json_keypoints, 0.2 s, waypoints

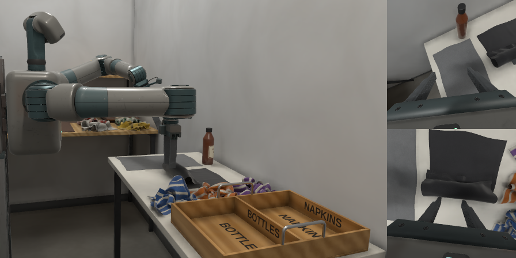R 545 -111 64, 0 0 -100, -3 -100 0, 64. L 593 184 180, 43 -1 -90, -25 -96 -11, 100. Base. Camera 32 -1506 445, 40 90 -16, 92 -40 4
{"right": {"points": [545.1, -111.6, 184.2, 546.7, -69.2, 64.4, 544.3, -153.2, 64.1]}, "left": {"points": [541.5, 184.8, 288.5, 577.8, 126.2, 173.4, 607.3, 241.9, 186.5]}, "base": [0.0, 0.0, 0.000]}

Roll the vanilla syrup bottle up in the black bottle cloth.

{"right": {"points": [545.0, -111.2, 182.5, 546.5, -68.9, 62.6, 544.2, -152.9, 62.4]}, "base": [0.1, 0.0, 0.001]}
